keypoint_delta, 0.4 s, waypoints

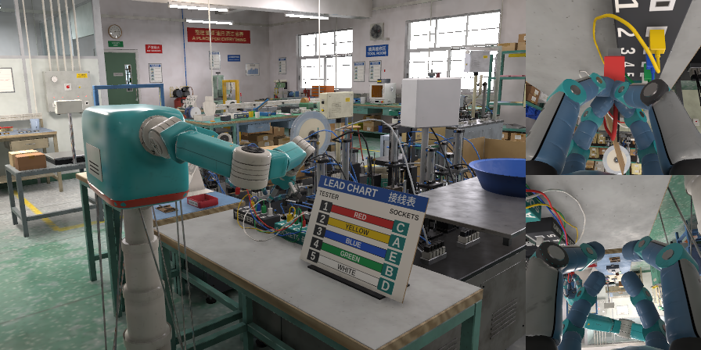R 19 384 1481, -41 76 51, -86 -51 8, 25, tips 0 -19 123, 19 0 123, 0 19 123, -19 0 123. L -127 471 1997, 25 84 -48, 26 42 87, 0, tips 0 3 121, 6 0 122, 0 -9 121, -10 0 121. Base. Camera 628, 0 21 98, 100 2 0

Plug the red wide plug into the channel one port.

R500500500504503500497498500t500501500i499500500m500501500r500500500 L519555541523473468520469471t500483487i470500476m500526481r527500480
